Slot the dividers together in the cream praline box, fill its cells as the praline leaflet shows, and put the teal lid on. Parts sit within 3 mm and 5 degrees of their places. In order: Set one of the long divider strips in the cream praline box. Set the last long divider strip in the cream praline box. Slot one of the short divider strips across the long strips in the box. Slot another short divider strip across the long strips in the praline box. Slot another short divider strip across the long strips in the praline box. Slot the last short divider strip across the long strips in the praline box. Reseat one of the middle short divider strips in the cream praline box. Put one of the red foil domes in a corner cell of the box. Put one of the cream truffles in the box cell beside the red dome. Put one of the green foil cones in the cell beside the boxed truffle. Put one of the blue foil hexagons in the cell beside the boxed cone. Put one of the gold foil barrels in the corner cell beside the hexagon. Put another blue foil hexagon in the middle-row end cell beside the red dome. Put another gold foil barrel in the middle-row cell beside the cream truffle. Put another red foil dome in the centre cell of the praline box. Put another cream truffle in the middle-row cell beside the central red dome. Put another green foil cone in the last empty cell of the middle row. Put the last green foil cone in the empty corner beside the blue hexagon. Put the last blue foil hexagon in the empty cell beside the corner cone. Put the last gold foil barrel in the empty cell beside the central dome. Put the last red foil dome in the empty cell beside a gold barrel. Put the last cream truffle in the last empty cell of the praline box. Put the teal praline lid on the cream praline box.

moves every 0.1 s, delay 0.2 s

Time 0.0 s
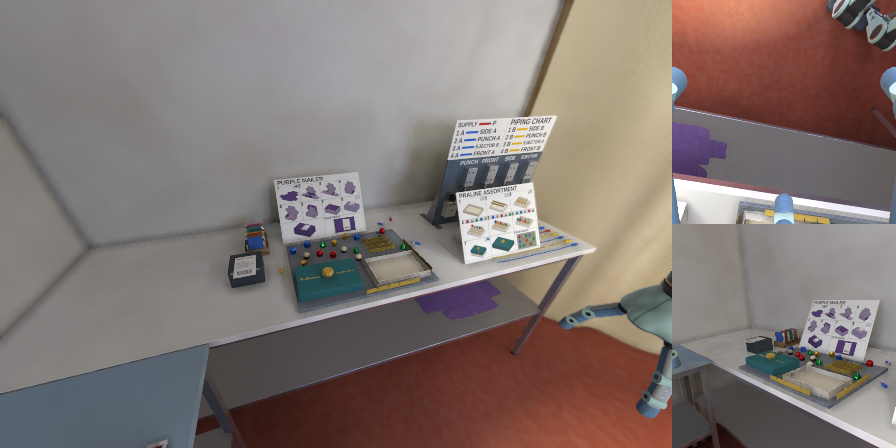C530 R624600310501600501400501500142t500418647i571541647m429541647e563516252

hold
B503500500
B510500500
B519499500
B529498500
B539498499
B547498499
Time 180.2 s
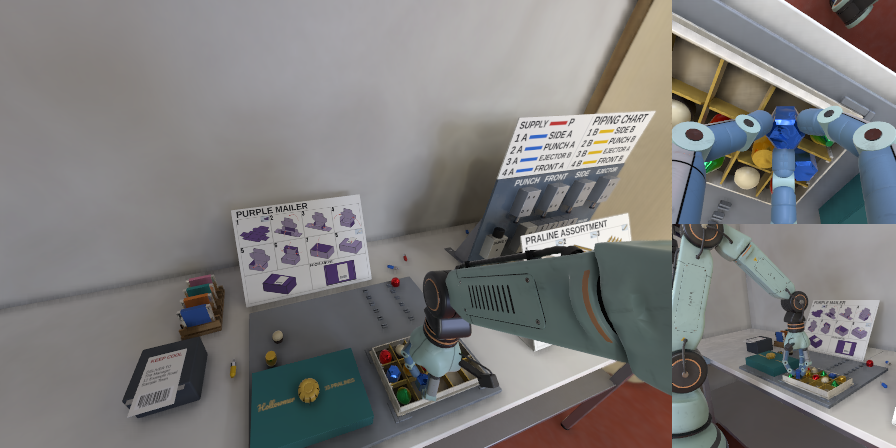C530 R547634320500600500404500472021t500482646i517510646m484509646e552516253

R500500500
hold
Rt500504498i496497498m504498498
Rt500501499i498499499m502499499
Rt500499500i501501500m499501500
Rt500497500i503502500m497501500
Rt500496500i503502500m497502500
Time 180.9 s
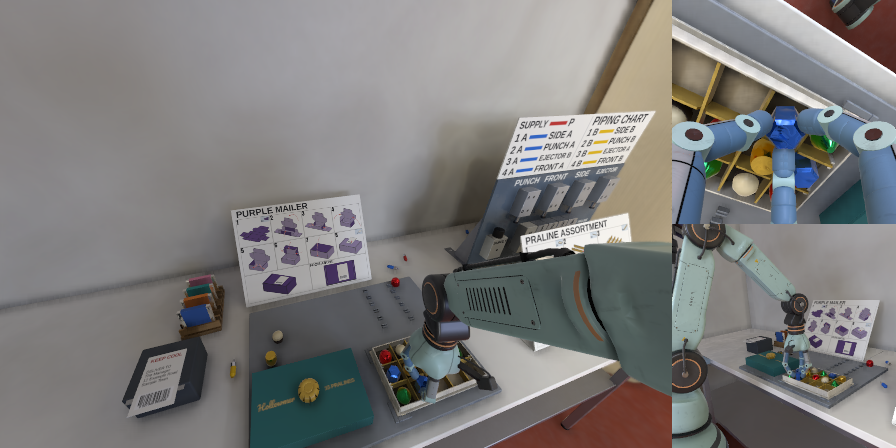C530 R547635320500600500404500472023t500481646i518510646m483509646e552516253

hold
Rt500497500i501500500
Rm499501500
hold
hold
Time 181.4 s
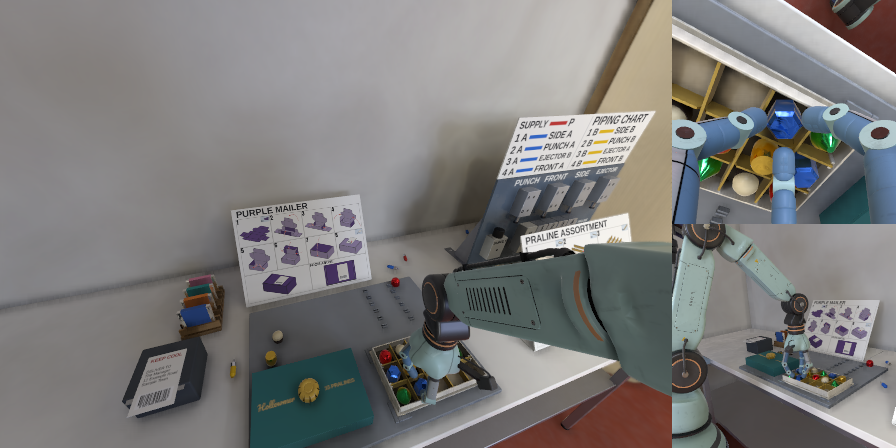C530 R547635320500600500404500472031t500476646i521512646m480511646e552516253

R496491501500501501500t500494500i505503500m494503500
R490482502500502501500t500493500i505504500m494504500
R477477504500504500500
R463478507500507499500
R453486509500509500500
R448494510500509500500i501500500
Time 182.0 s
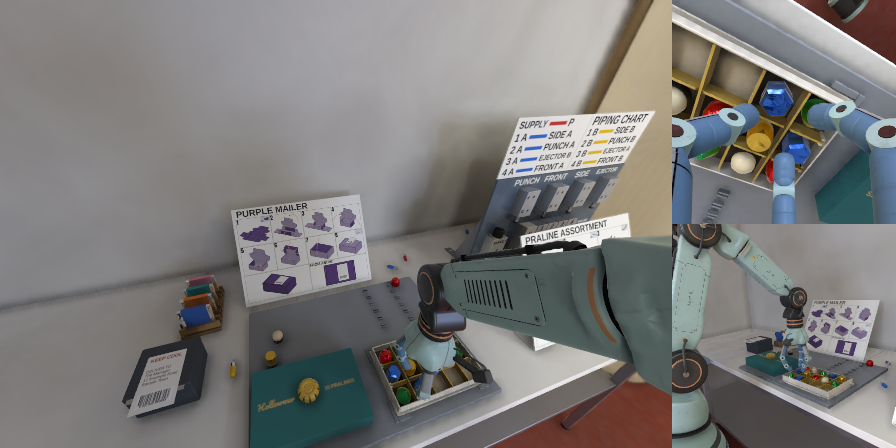C530 R540627321500600500403500477044t500470646i525515646m474515646e551516250

R446499510500509501500
R446500510500509501500
R445500510500510501500
R446500510500510501500
R446501511500509501500
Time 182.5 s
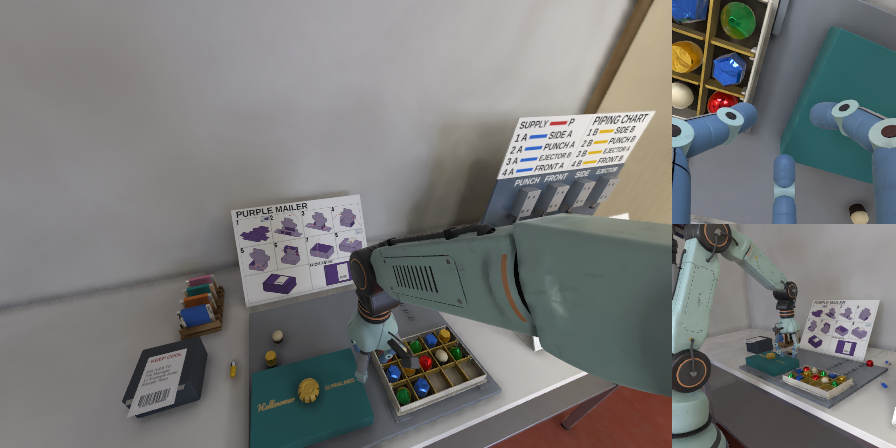C530 R512624327501600500400501494045t500469646i526515647m474515646e544519260

R447501511500509501500
R446500511500509501500
R446501510500509500500
R448505509500509500500
R452509509501509501500
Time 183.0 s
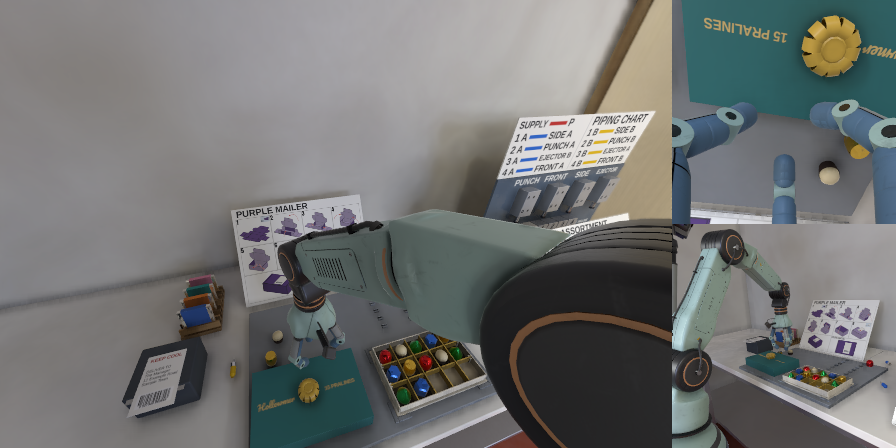C530 R483624332500600500401501512045t500469646i526515647m474515646e530527271

R463512507501507501500
R475515505500504501500
R485515503500502501500
R494513502
R498507501
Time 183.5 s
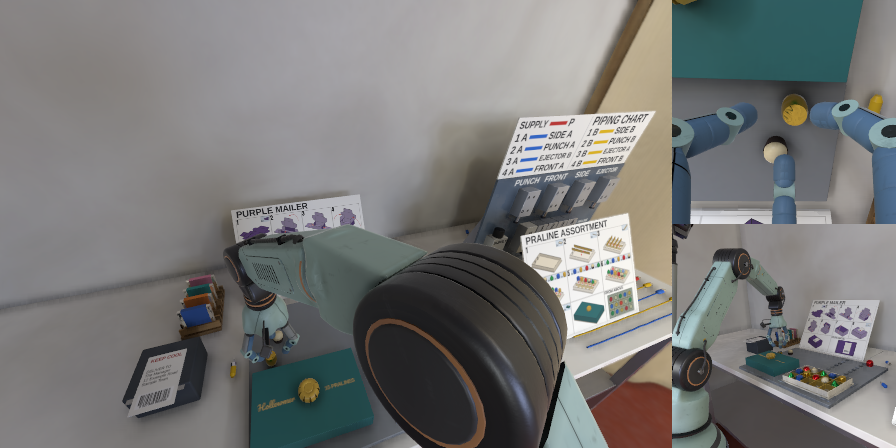C530 R462631336500600500403501524045t500469646i526515647m474516646e518537278

R500502500
hold
hold
R500504500t500505500i496498500m504498500
R501508499
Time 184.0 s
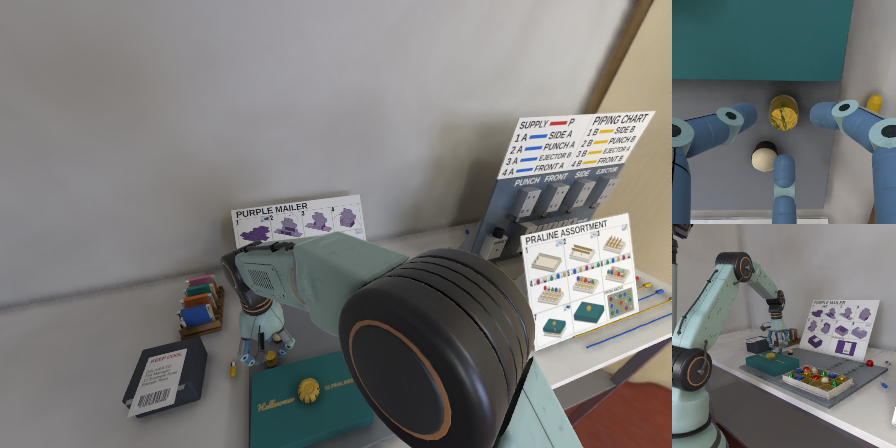C530 R461633336500600500403500524045t500469646i526515647m474516646e517537278

R501510499i496498500m503498500
R501509500t500505500i496498500m504497500
R500507500t500505500i496498500
R500505500i496498500m504498500
Rt500505500i496497500m504498500
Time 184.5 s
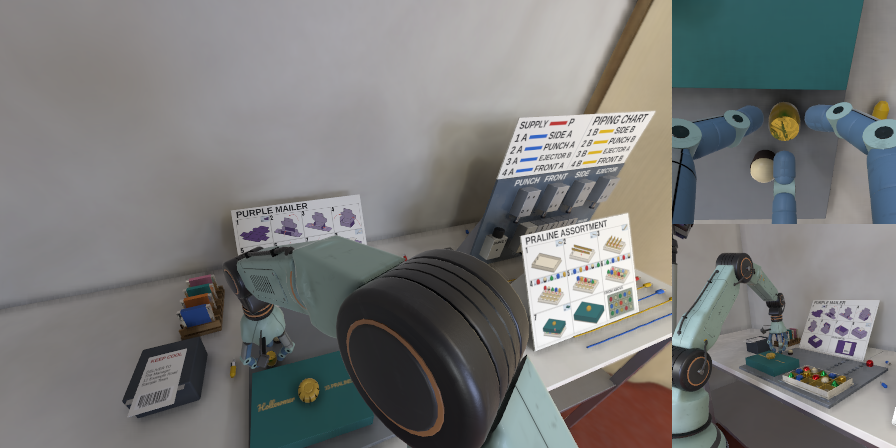C530 R461637336500600500403500524034t500476646i522513647m478513646e516538279

Rt500505500i496497500m504498500
Ri496497500m504498500
Rt500505500i495498500m504498500
Rt500505500i498499500m504497500
Rt500502499i497498498m502498499
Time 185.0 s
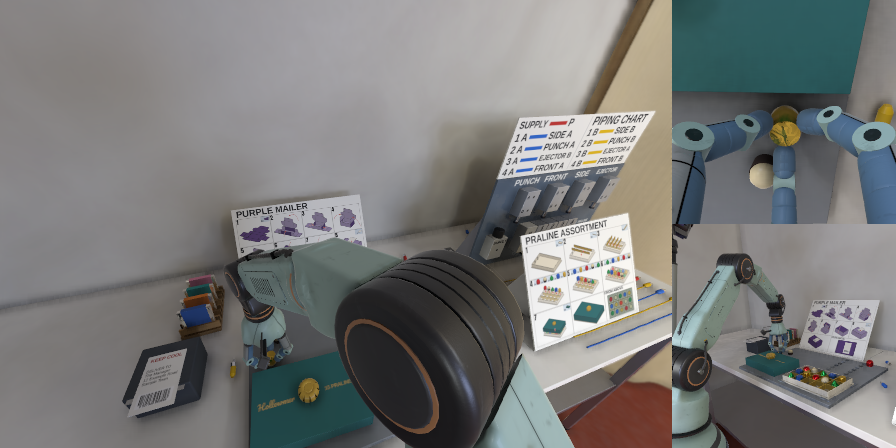C530 R461638336500600500403500524021t500483647i516509647m483510647e516538279

Rt500504497i493496496m506496496
hold
Rt500503498i495497498m504498498
hold
hold
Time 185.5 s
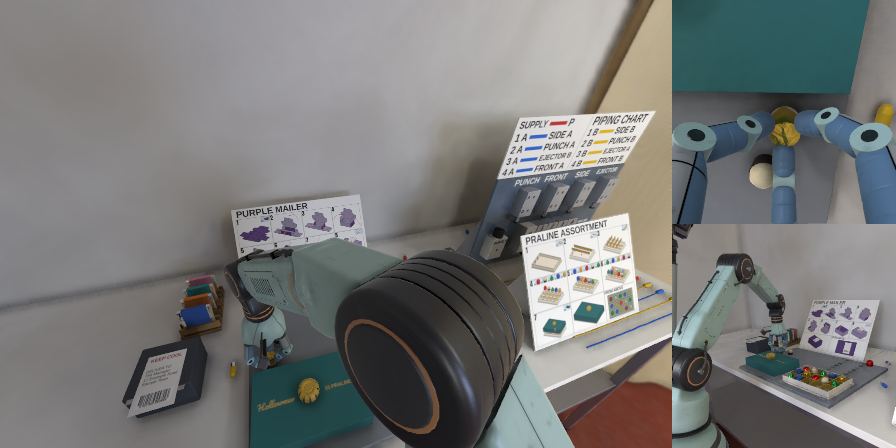C530 R461638336500600500403500524019t500483646i515509646m484509646e516538279

R501490500
R505479499
R518473497500499500500
R532473496500498500500
R545480494500497500500
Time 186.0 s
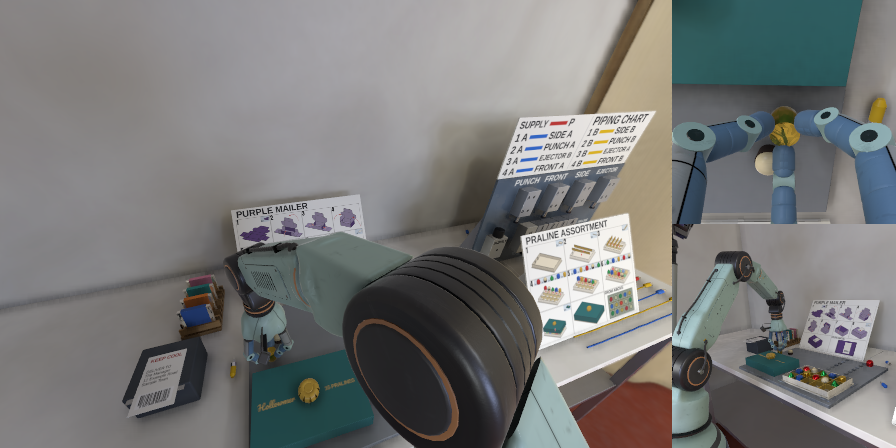C530 R465631335500600500403500524019t500483646i515509647m484509646e520535277

R552489493500497500500t500504499m505498498
R554496492500497499500m506498498
R555499492499497499500t500505498i494496497m506497497
R555500492499497500500m506497497
R556500493500497500500
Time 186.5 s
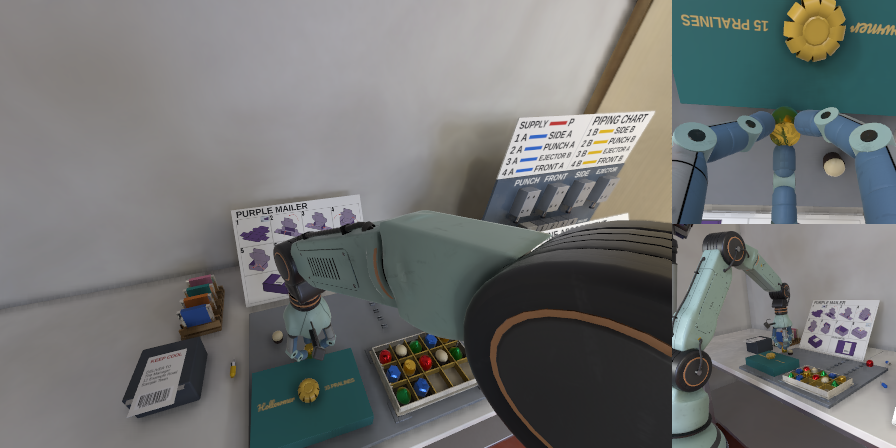C530 R492625332500600500402500518019t500484646i515509647m484509646e536524267

R555500493500497499500
R555500492500497499500
R554500492500496499500
R555500493500496499500
R555500493499497499500
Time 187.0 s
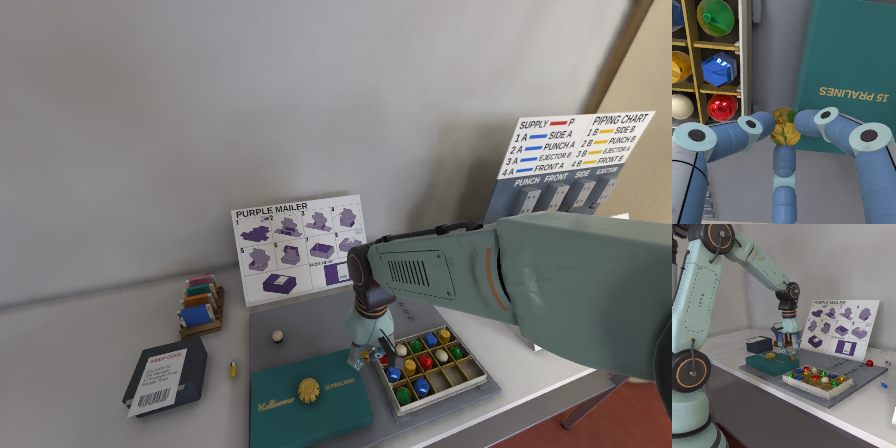C530 R522625327499600501401499512019t500484646i515509647m485509646e548518257

R554501493499497499500
R553505493500497499500
R550509493500497499500
R537515495
R523520498
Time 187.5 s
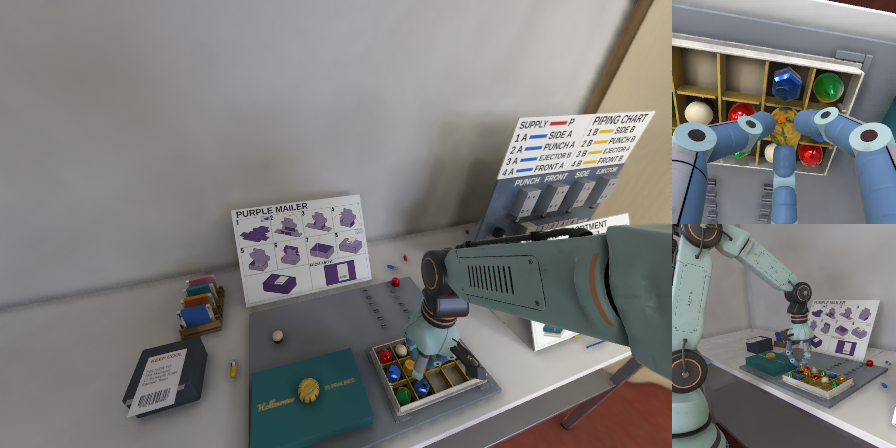C530 R551627323499600500400499506019t500484646i515509647m485509646e553516251

R511519500
R503515500
R500508499
R500503500
hold
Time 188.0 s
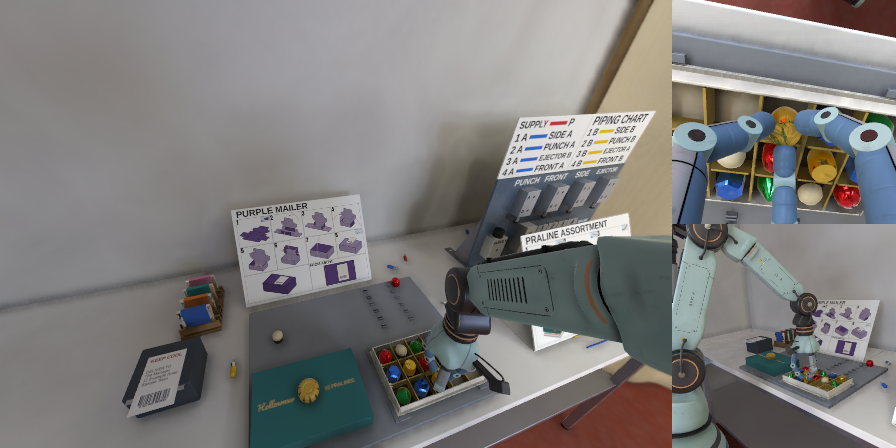C530 R558635322500600500400500506019t500484646i515509647m485509646e553517256

hold
Rt500503498i495497497m504497498
Rt500501499i498499499m501499499
Rt500499500i501501500m499501500
Rt500497500i503502500m497502500
Rt500496500i504502500m497502500
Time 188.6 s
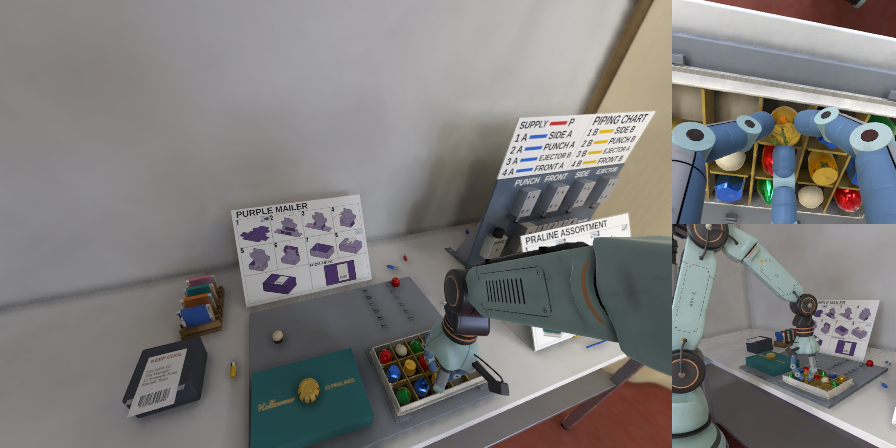C530 R558635323500600500400500506020t500483646i516509646m483510646e553517256

hold
Rt500497500
Ri501501500
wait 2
R499493505t500493500i506503500m494503500
R499486513t500491500i508504500m492504500
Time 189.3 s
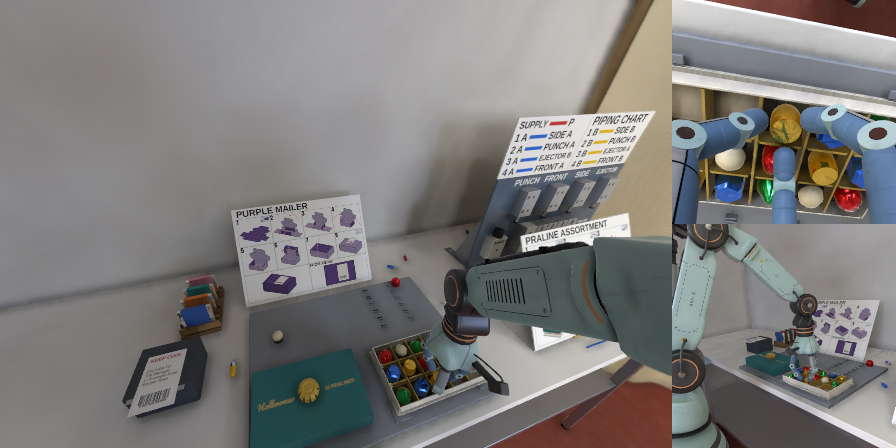C530 R558635323500600500400500506029t500478646i520511646m481511646e553517256

R497484528500502500500i507504500
R496487542500503500500
R495493551500503500500
R494497553500503500500
R494499553501504500500
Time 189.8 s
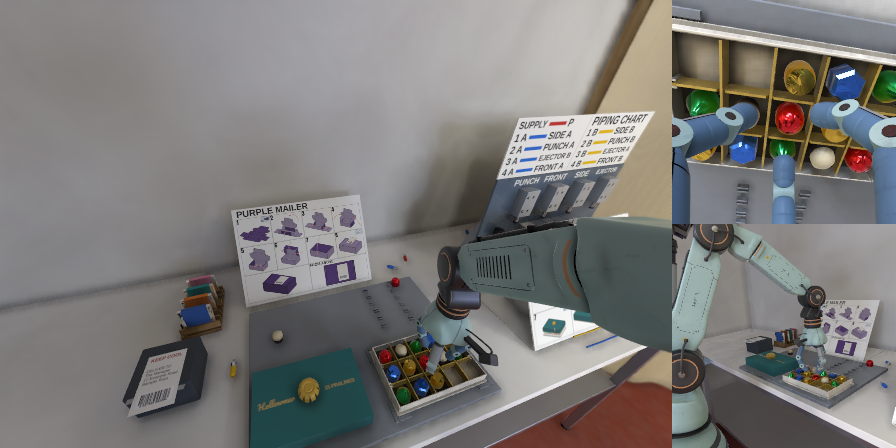C530 R556629336500600500400500508046t500469646i527515646m473515646e553521265

R495500552501504500500
R495501553501504500500
R495501553501503501500
R494500553501503501500
R494500553501504500500
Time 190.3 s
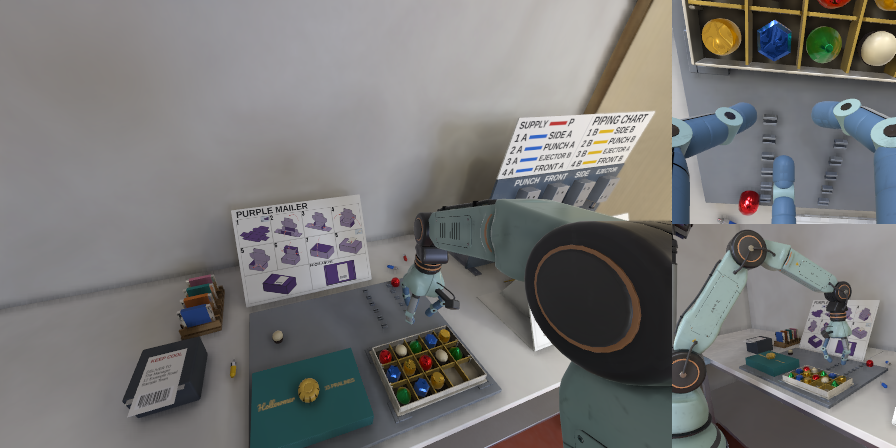C530 R553629365500600499401500515047t500469646i528516646m473516646e553535287

R495502552501504500500
R496503549501503500500
R496505541501502500500
R497507530501502500500
R498508519
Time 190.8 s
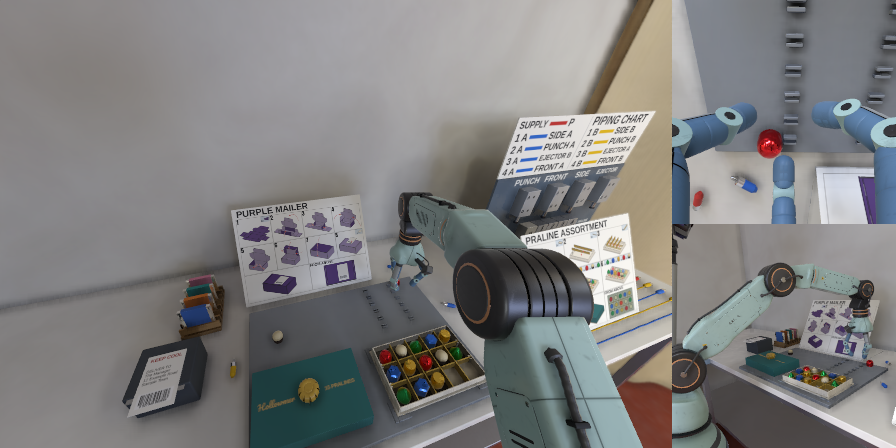C530 R551630392500600499402500521047t500469646i528516646m473516646e551561308

R499508512
hold
R500502502
hold
hold
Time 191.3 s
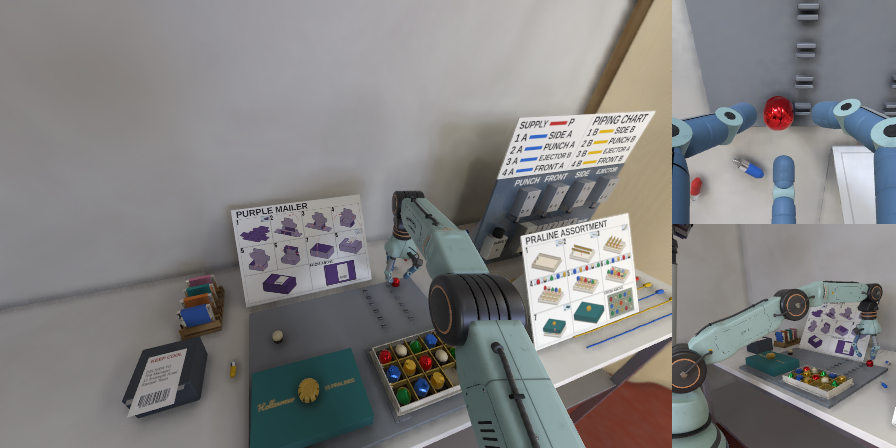C530 R550633400500600500403500523047t500469646i528516646m473516646e551572313

R501505502501492500500t500504500i496498500m503498500
R503510504501485500500
R503513503500487500500i496498500m503498500
R501513501500493500500t500504500i496498500m503498500
R500510500i496498500m503498500
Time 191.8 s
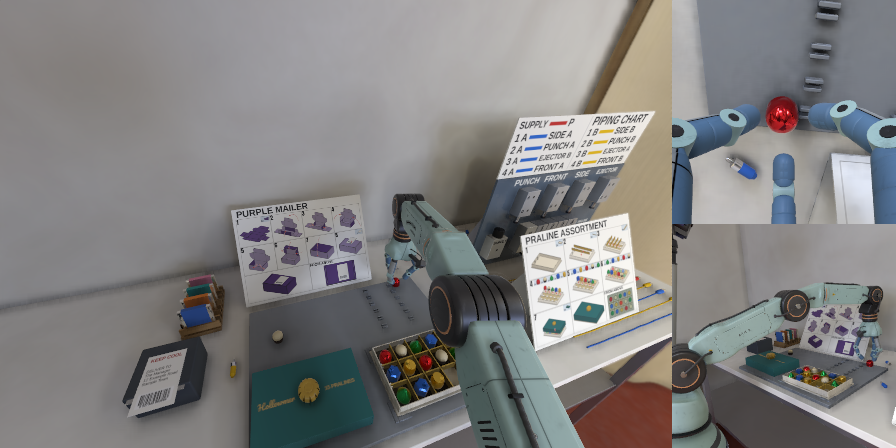C530 R551637401500600500400500508040t500473646i524514646m475514646e551574314

R500506500t500504500i496498500m503498500
Rt500504500i496498500m503498500
Ri496498500m503498500
Rt500504500i496498500m503498500
Rt500503501i496497500m504499501
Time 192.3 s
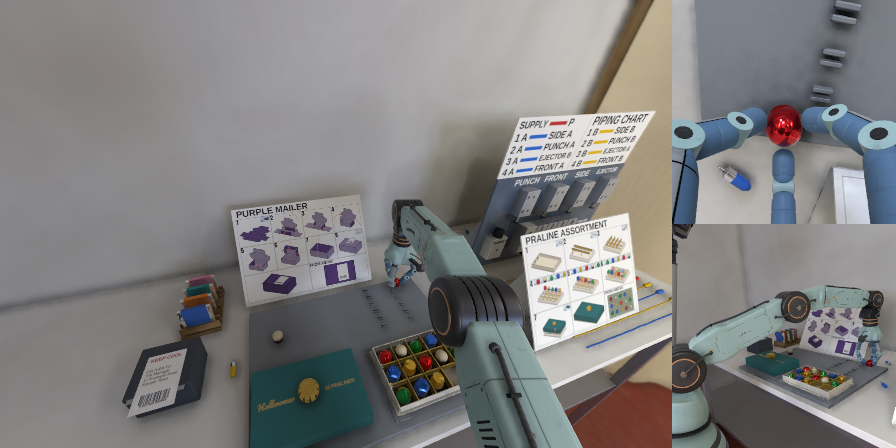C530 R551640401500600500400500505029t500478646i519511647m479511646e551574314

Rt500504501i496497500m504499501
Rt500499500i500499500m504498500
Rm505497500
Rt500503499i497498499m502499499
Rt500508498i492496497m505497498
Rt500507498m505497497
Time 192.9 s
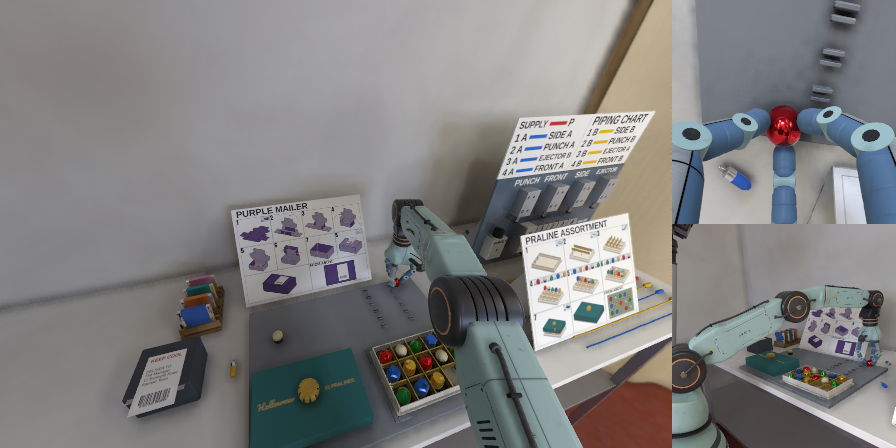C530 R551640401500600501400500506024t500479647i518510647m484509647e551574314

Ri493496497
R500499500
R500492499
R501483497
R503477486500499500500
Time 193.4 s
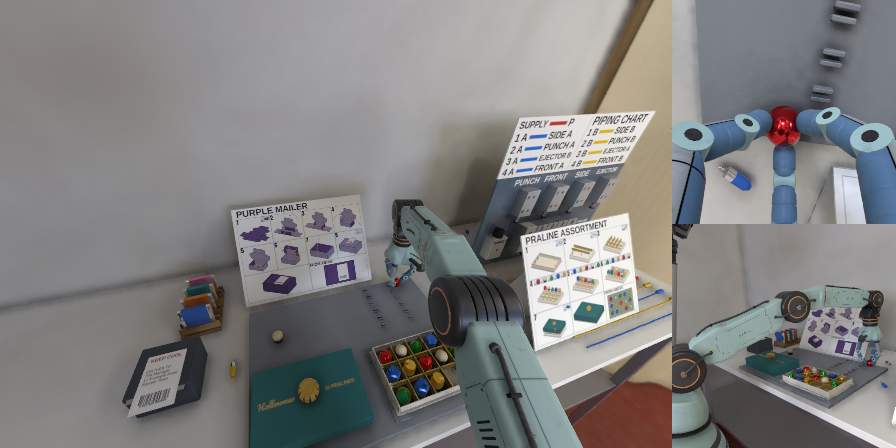C530 R551639401500600500400500506021t500481647i516510647m484509647e551573313

R506476473500498500500
R509480461500497500500
R510489453499496500500t500506498i493495497m507496497
R511495449499496500500i492495496
R511499449499497500500m508496496
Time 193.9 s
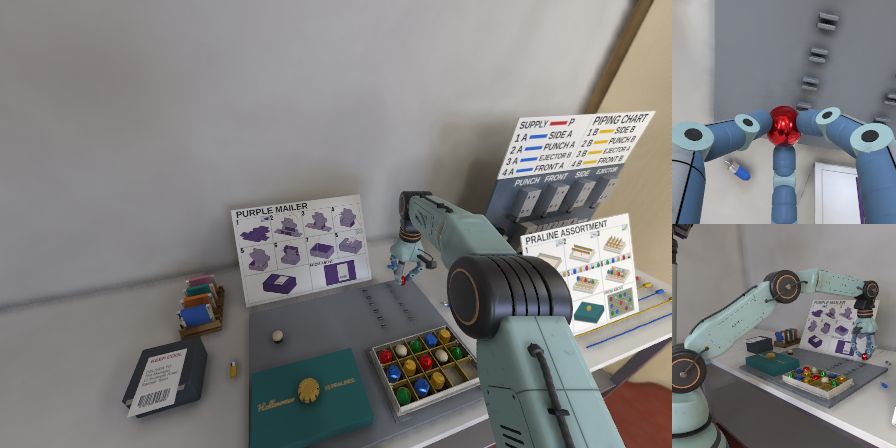C530 R554629388500600501400500502021t500481647i516510647m484509647e553548299

R511500448499497500500
R511501449499497500500
R512500449499496500500t500507497m507496497
R512500449499496500500
R511501449499496500500
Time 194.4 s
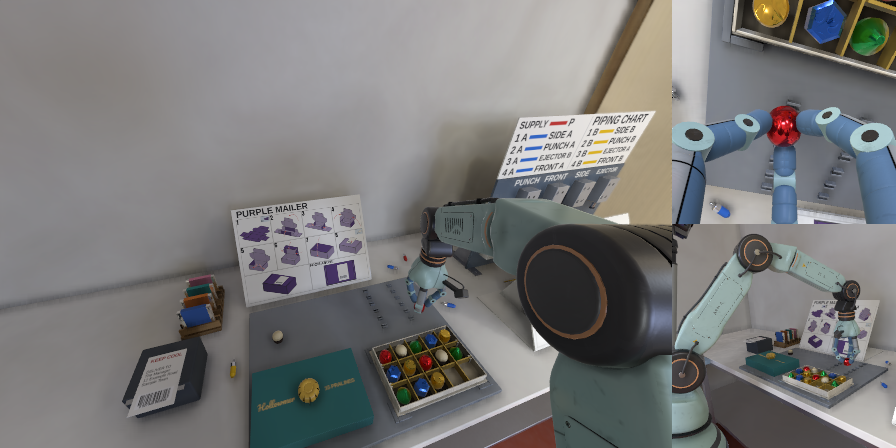C530 R560628360500600501400500496021t500481647i516510647m485509646e555529278

R510501450499497500500
R511502452499497499500
R510505455499497499500
R507509468499498500500
R504512481
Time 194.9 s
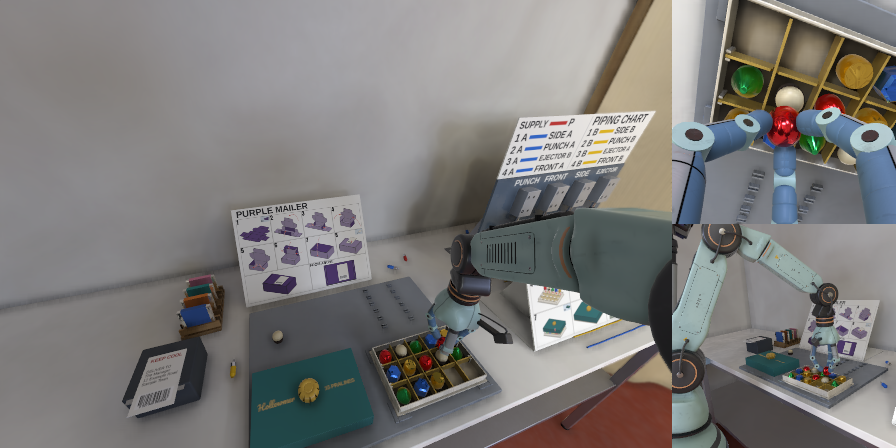C530 R566629333500600501401500489021t500482647i516510647m485510647e555518259

R502513492t500506498i493496497m506497498
R501512497t500505498i494496497m504498498
R500507499m505497498
hold
R500500501
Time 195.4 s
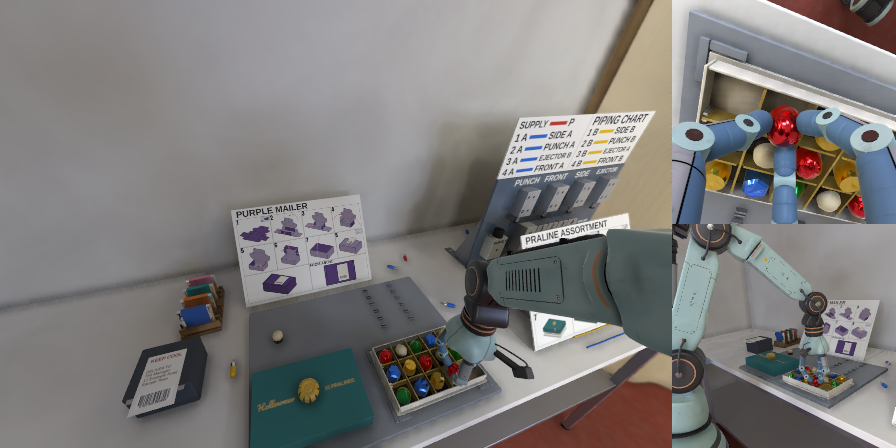C530 R567635326500600500401500488021t500482647i516510647m484510647e555518259

hold
hold
R501500500
hold
hold
hold
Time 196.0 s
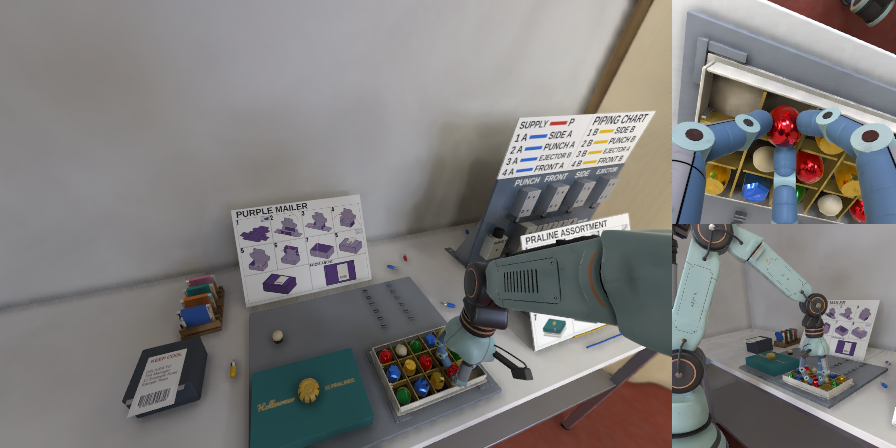C530 R568635326500600500401500488021t500482647i516510647m484510647e555518259

Rt500502499i497498499m503499499
Rt500499500i499500500m501500500
Rt500498500i502501500m498501500
Rt500496500i504502500m496502500
Rt500495499i505502499m495503499
Rt500496500m496502500
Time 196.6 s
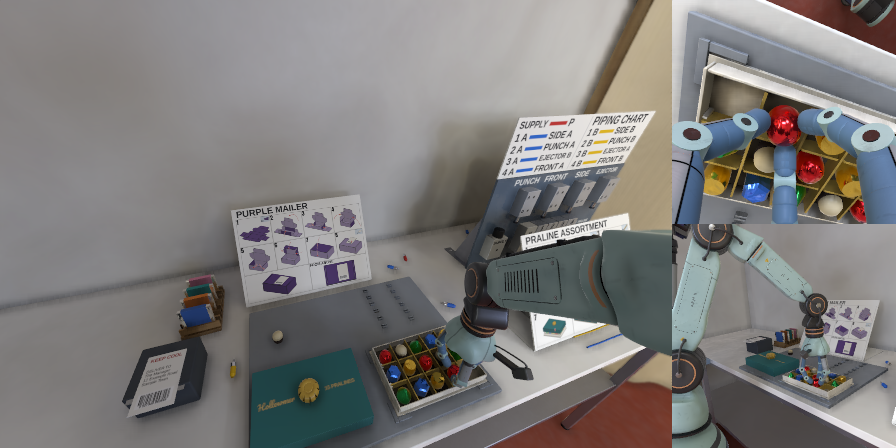C530 R568635326500600500401500488026t500479647i518511647m483511647e555518259

Rt500498500i502501500m498501500
Rm499500500
hold
Ri499499500
Rt500501500
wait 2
R494492501t500493500i506504500m494503500
R485485504
R469484507
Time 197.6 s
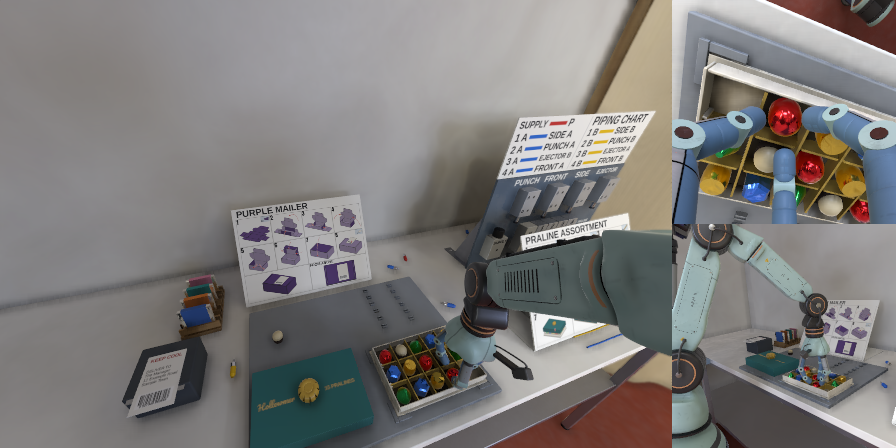C530 R567635326500600500401500488032t500476647i521512647m479513647e555518258

R455488510
R447493512
R445498513
R445500513
R446501513
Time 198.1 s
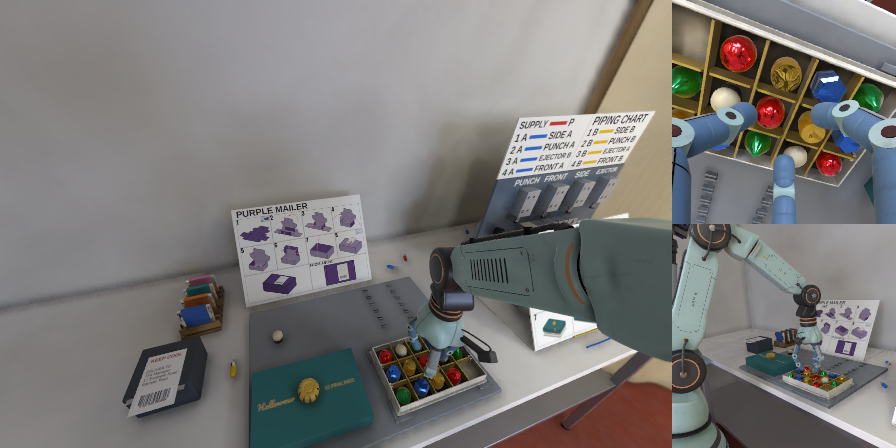C530 R546629331501600500401501488046t500469647i527516647m473516647e551518259

R446500512
R445500512
R445501513
R446501513
R446500513
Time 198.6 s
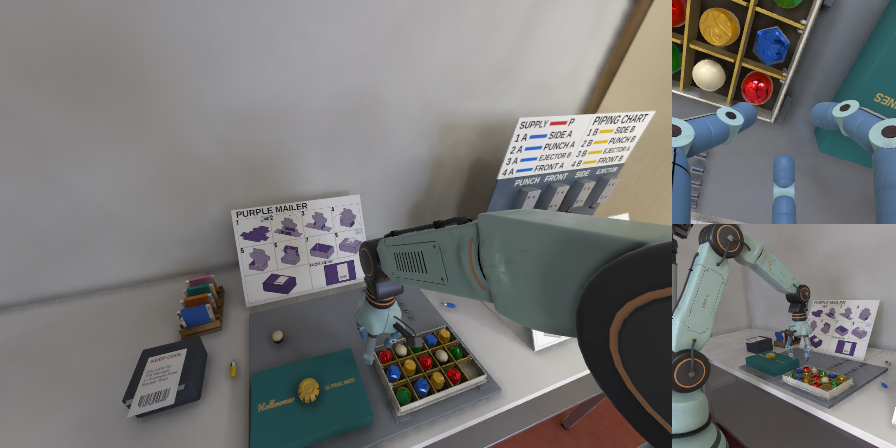C530 R517629338500600500401500488046t500469647i527516647m473516647e542523268

R446500512
R445501513
R446501513
R447501513
R449503512
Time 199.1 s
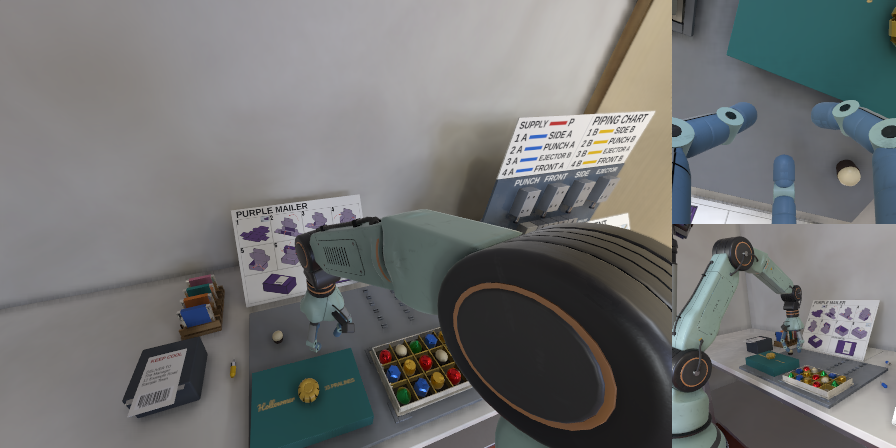C530 R487629345500600500401500488046t500469647i527516647m473516647e528533279

R457506510501500500500
R468508507
R480508504
R488508503
R494506502
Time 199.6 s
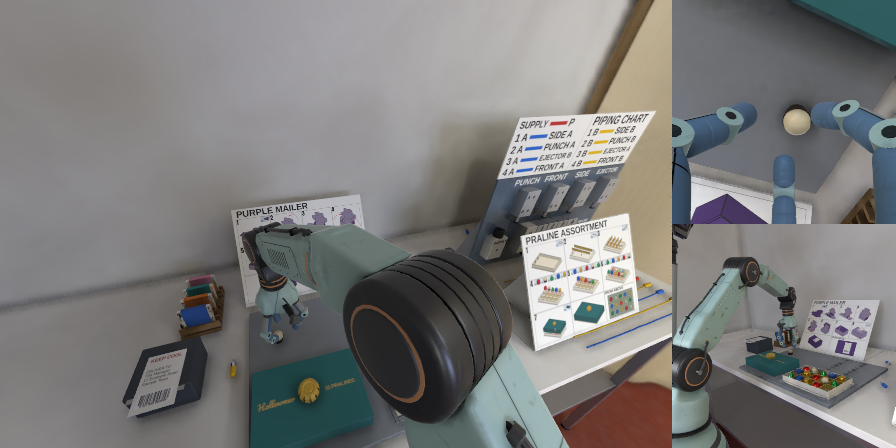C530 R465631350501600500401501488046t500469647i527516647m473516647e516544285

hold
hold
hold
R501505500t500505500i495497500m505497500
R501511500
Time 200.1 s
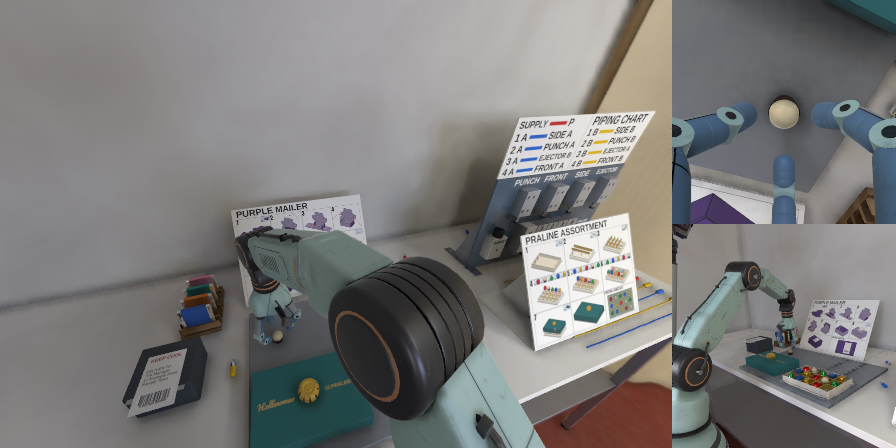C530 R462633351500600501401500488046t500469647i527516647m473516647e515545286

R500513500t500505500i495497500
R500512500t500505500i495497500m505497500
R500509500t500505500i495497500m505497500
R500506500t500505500i495497500
Rt500505500i495497500m505497500
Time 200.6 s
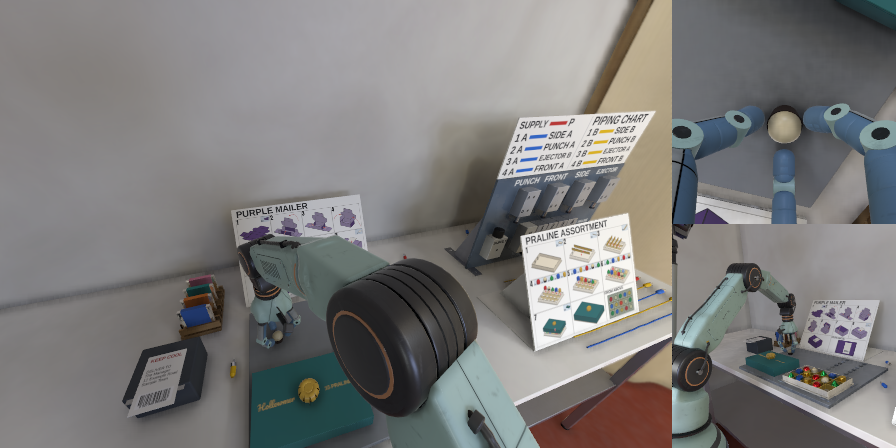C530 R462639351500600500401500488030t500477647i520512647m480512647e514547287

R500501500t500505500i495497500m505497500
Rt500505500i499499500m505497500
Rt500503498i495497497m504498497
R500499500t500505497i491495495m508496495
R501491499t500504497i492495496m506496496
R505481499i495497497m504497498
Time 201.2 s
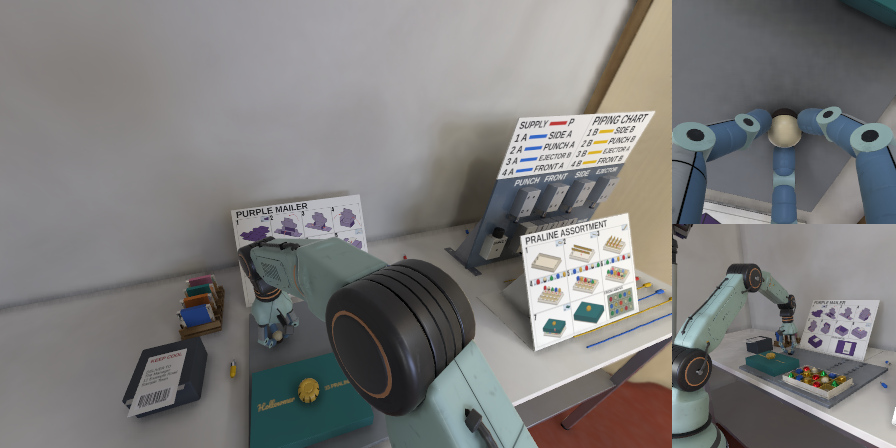C530 R462640351500600501401500488023t500481647i517510647m483510647e514547287

R517476497t500503499
R531476494499500500500i495497498
R543481492m505498498
R550490491
R553496491
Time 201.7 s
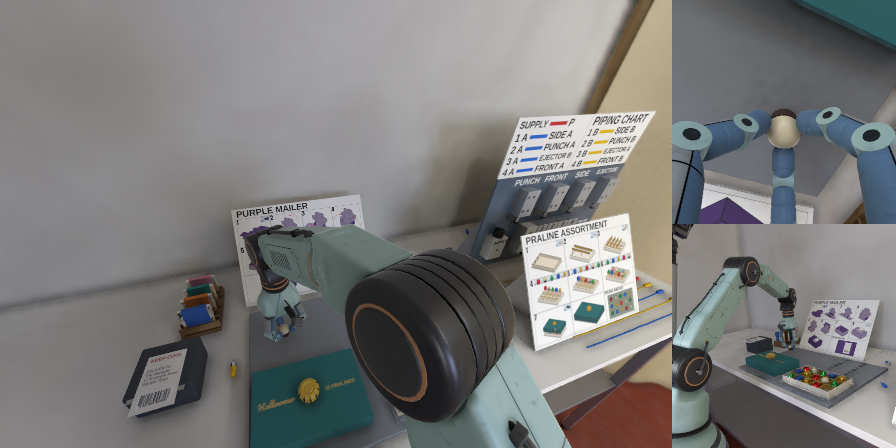C530 R472629349500600500401500488022t500481647i516510646m483509646e523537282

R553499490t500505498
R552500490i494496497m506498498
R553500491i493496496m507497497
R553500491i493496497m506497498
R553500490t500505498m506497497
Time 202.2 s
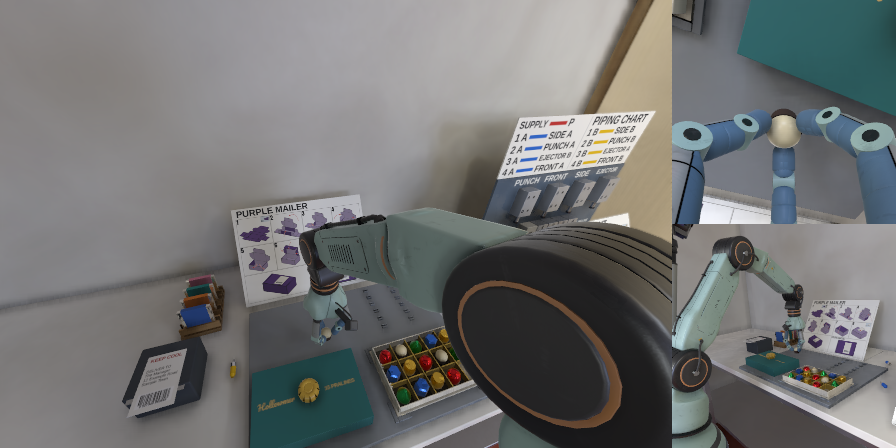C530 R500628343500600500401500488022t500481646i516509647m484510646e538526273

R553500490
R552500491
R552500491
R553500490
R552500490
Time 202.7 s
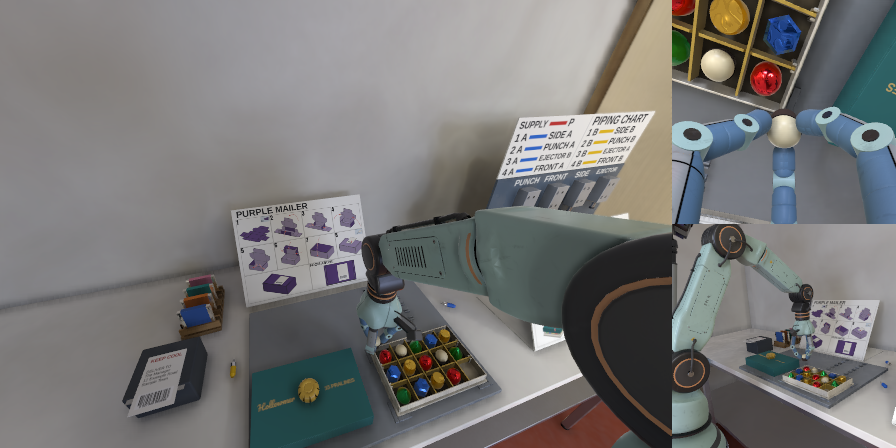C530 R529628338500600500401500488021t500481646i516509647m484509646e548521265

R553500491
R552500491
R552500491500500500500
R551501491
R548504491
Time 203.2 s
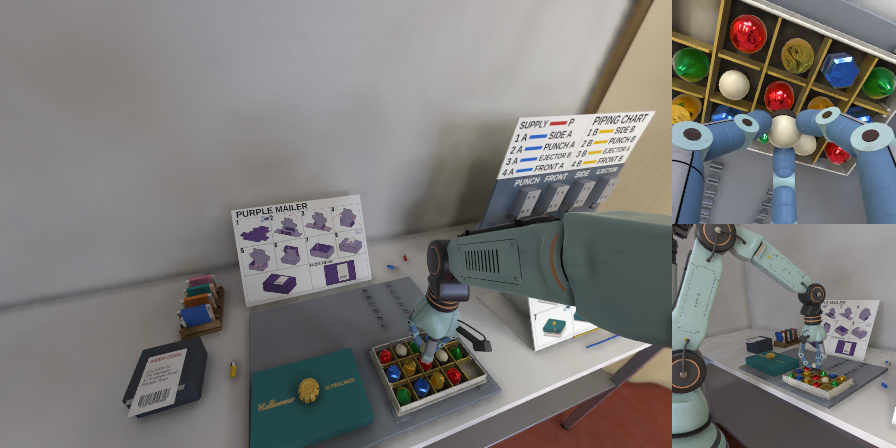C530 R558628333500600500401500488021t500481646i516509647m484509646e554518259

R537509493
R524513496
R512514498i494496497m505498498
R504513500t500504499i495497498m504498499
R500508500
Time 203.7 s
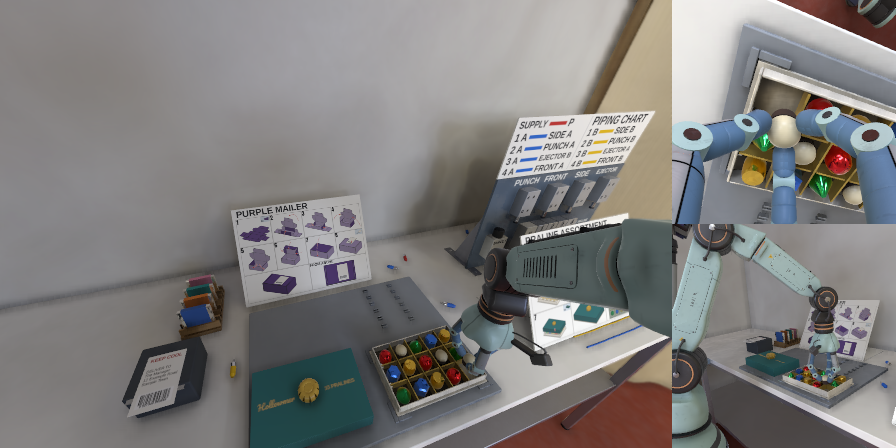C530 R578632329499600500401499488021t500481646i516509647m484509646e558519261

Rt500504498
hold
hold
hold
R500500499
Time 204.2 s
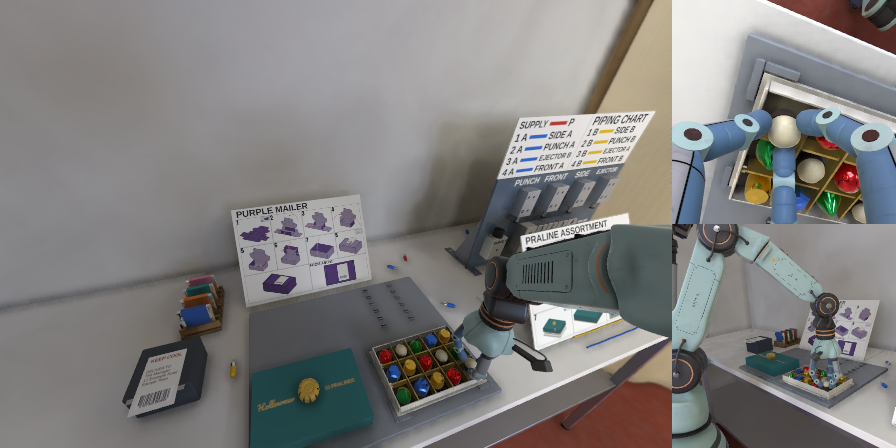C530 R578635329500600500401500488022t500481646i516510647m483510647e558520263

hold
hold
hold
Rt500502499i497498499m502499499
Rt500501500i499500500m501500500
Rt500498500i502501500m498501500
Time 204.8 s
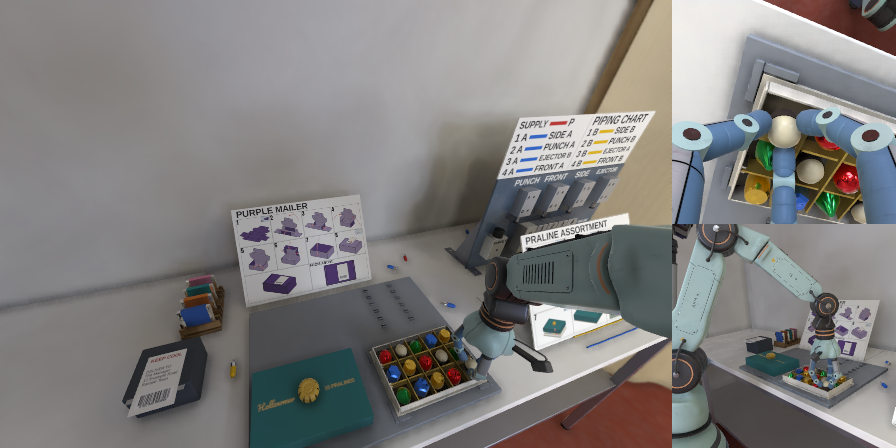C530 R578635329500600500401500488022t500481646i516510647m483510647e558520262

Rt500496500i504502500m496502500
hold
hold
hold
hold
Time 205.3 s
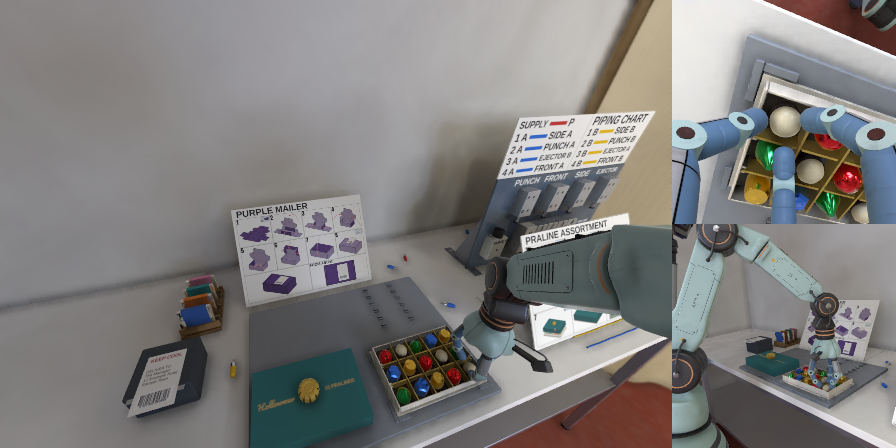C530 R578635329500600500401500488031t500477646i520512647m479512647e558520262

Rt500499500
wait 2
R500490500t500488500i510506499m490506499
R497481500500499500500t500486500i512507499m488507499
R488477498500497500500m489506500
R477477496500494500500t500495500i506503500
R464481494500490500500
R454488492499488500500
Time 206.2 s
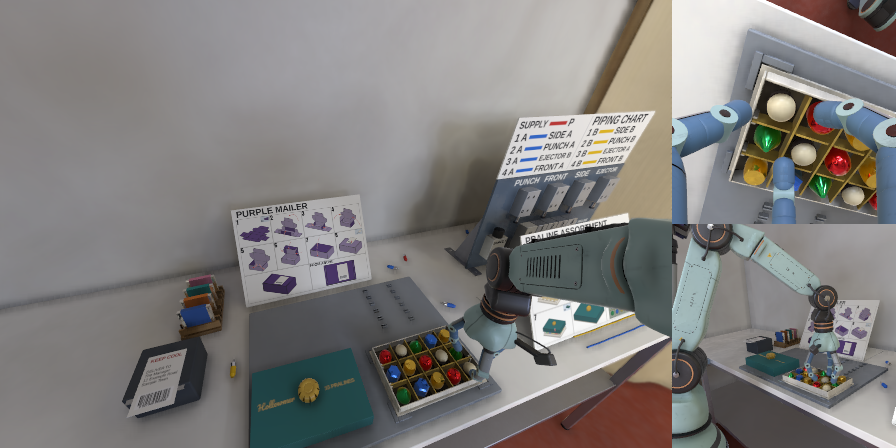C530 R575627328500600500401500485057t500463646i531518646m469518646e555517256

R449494492499487500500
R449498493500486500500
R448500492500486501500
R447501491500486501500
R447501492500487501500
